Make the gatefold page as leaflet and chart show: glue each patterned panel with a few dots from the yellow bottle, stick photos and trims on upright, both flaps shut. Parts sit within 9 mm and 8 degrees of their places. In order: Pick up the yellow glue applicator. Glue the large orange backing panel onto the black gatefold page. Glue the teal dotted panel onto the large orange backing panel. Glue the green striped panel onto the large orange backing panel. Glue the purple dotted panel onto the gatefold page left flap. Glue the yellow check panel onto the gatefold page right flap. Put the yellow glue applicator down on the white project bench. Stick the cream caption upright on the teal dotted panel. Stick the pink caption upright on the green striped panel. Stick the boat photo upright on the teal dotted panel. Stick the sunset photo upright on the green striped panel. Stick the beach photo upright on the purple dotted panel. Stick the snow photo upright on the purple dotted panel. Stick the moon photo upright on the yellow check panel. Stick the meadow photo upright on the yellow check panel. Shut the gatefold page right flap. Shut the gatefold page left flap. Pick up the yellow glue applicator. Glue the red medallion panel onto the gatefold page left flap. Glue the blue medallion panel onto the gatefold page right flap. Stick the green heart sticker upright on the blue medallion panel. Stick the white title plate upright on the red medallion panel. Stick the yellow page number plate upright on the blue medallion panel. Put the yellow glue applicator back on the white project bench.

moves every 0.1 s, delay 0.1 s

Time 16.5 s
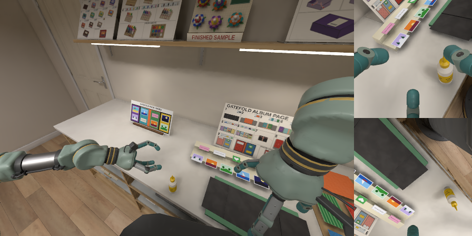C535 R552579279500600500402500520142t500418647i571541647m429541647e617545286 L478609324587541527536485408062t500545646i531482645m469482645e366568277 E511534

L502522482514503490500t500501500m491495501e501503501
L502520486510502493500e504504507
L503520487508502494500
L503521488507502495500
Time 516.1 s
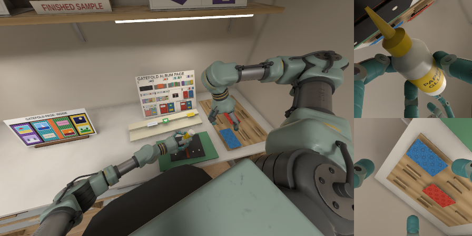C549 R559604336543590494467522592100t500442646i550529646m450529646e602542329 L518646335585518549452490587035t500534646i518489644m483487644e416616260 E471549

L501504483
L497506491
L496505496
L496504498
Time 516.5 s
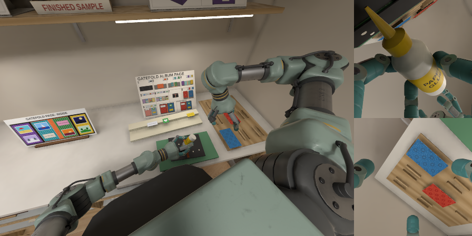C549 R559604336543590494467522592100t500442646i550529646m450529646e602542330 L518648330585518549452490587035t500534646i518489644m483487644e415618257 E471549

hold
L498501498
hold
hold
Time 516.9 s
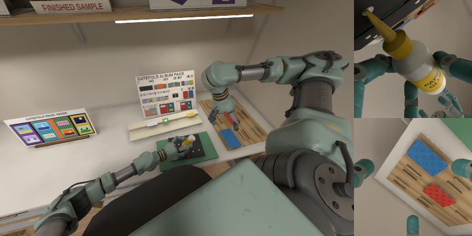C549 R559604336543590494467522592100t500442646i550529646m450529646e602542330 L517649330586518549453490587035t500534646i518489644m483487644e415619257 E471549

hold
L502495499
L507491502
L519490508
L531493516
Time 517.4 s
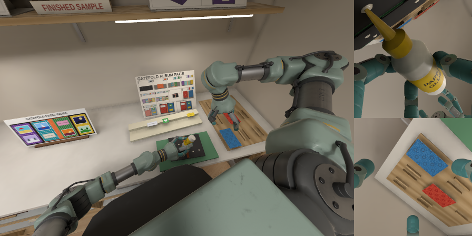C549 R559604336543590494467522592100t500442646i550529646m450529646e602542330 L519647330585518549453490587035t500534646i518489644m483487644e417617259 E471549

L541497521
L545498523500500501500
L546500523498499505500
L544502523496498510500
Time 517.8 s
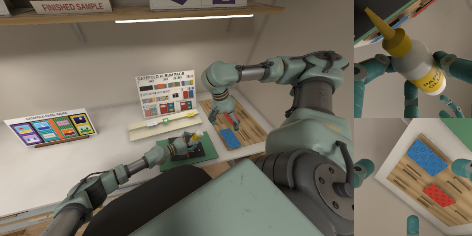C549 R559604336543590494467522592100t500442646i550529646m450529646e602542329 L535647339585520548453490588035t500534646i518489644m483487644e432616268 E471549

L539503522495498512500
L532504518496499511500
L517505510497499507500
L504505502
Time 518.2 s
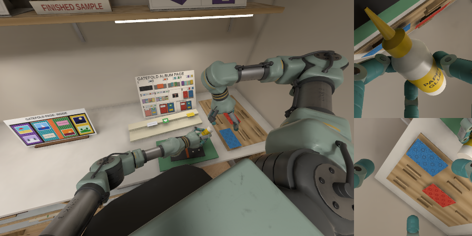C549 R558604336543590494467522592100t500442646i550529646m450529646e601542329 L547649346581532548453489587035t500534646i518489644m483487644e446603281 E471549

L495505497
L494503496
L495502496
hold
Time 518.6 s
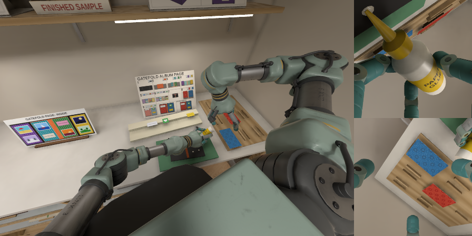C549 R558604336543590494467522592100t500442646i550529646m450529646e602542330 L546651346581534548452489587035t500534646i518489644m483487644e445604281 E471549

L499500498
hold
hold
hold
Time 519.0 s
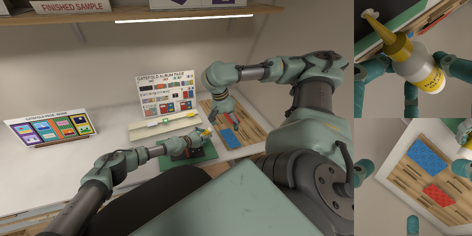C549 R558604336543590494467522592100t500442646i550529646m450529646e601542329 L546652346581534548453489587034t500534646i518490644m483487644e445604281 E471549

L503494500
L507490501
L508481502
L504475500
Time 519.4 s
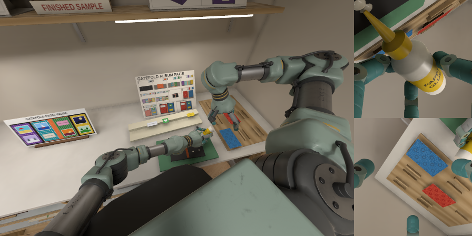C549 R558604336543590494467522592100t500442646i550529646m450529646e602542329 L548648347581534548452489587035t500534646i518489644m483487644e446601282 E471549

L501468499
L499468498
L499476498
hold
